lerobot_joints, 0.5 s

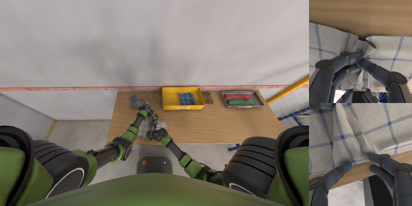R joints -40 -14 94 24 -48 132, 326 13 35, 7 -5 -100, -26 -96 3, 29, tips 0 -24 145, 12 22 147, -12 22 147. L joints -19 12 65 42 -79 101, 441 12 32, -22 3 -98, -6 -100 -2, 0, tips 0 5 141, 12 -6 144, -12 -6 144. Torso joints 837. Base. Head 0 58. Camera 102 0 978, 53 0 -85, 0 -100 0
{"right_j1.pos": -40.2, "right_j2.pos": -14.3, "right_j3.pos": 94.4, "right_j4.pos": 24.0, "right_j5.pos": -47.6, "right_j6.pos": 132.3, "right_grip.pos": 23, "right_thumb_x.pos": 0.0, "right_thumb_y.pos": -23.6, "right_thumb_z.pos": 145.3, "right_index_x.pos": 11.5, "right_index_y.pos": 22.4, "right_index_z.pos": 146.7, "right_middle_x.pos": -11.5, "right_middle_y.pos": 22.5, "right_middle_z.pos": 146.6, "left_j1.pos": -19.4, "left_j2.pos": 11.7, "left_j3.pos": 64.7, "left_j4.pos": 41.5, "left_j5.pos": -78.7, "left_j6.pos": 101.4, "left_grip.pos": 0, "left_thumb_x.pos": 0.0, "left_thumb_y.pos": 5.0, "left_thumb_z.pos": 141.0, "left_index_x.pos": 11.5, "left_index_y.pos": -6.4, "left_index_z.pos": 143.8, "left_middle_x.pos": -11.5, "left_middle_y.pos": -5.8, "left_middle_z.pos": 144.1, "t1.pos": 836.6, "forward.pos": 0.0, "left.pos": 0.0, "turn_left.pos": 0.0, "pan.pos": 0.0, "tilt.pos": 58.1}

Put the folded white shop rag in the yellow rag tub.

{"right_j1.pos": -40.1, "right_j2.pos": -14.4, "right_j3.pos": 94.6, "right_j4.pos": 24.0, "right_j5.pos": -47.8, "right_j6.pos": 132.4, "right_grip.pos": 33, "right_thumb_x.pos": 0.0, "right_thumb_y.pos": -30.0, "right_thumb_z.pos": 145.4, "right_index_x.pos": 11.5, "right_index_y.pos": 29.4, "right_index_z.pos": 146.7, "right_middle_x.pos": -11.5, "right_middle_y.pos": 28.7, "right_middle_z.pos": 146.6, "left_j1.pos": -19.4, "left_j2.pos": 11.7, "left_j3.pos": 64.6, "left_j4.pos": 41.5, "left_j5.pos": -78.7, "left_j6.pos": 101.4, "left_grip.pos": 0, "left_thumb_x.pos": 0.0, "left_thumb_y.pos": -15.1, "left_thumb_z.pos": 128.9, "left_index_x.pos": 11.5, "left_index_y.pos": 10.4, "left_index_z.pos": 135.5, "left_middle_x.pos": -11.5, "left_middle_y.pos": 10.8, "left_middle_z.pos": 135.8, "t1.pos": 836.6, "forward.pos": -0.1, "left.pos": 0.1, "turn_left.pos": 0.0, "pan.pos": -0.1, "tilt.pos": 58.1}
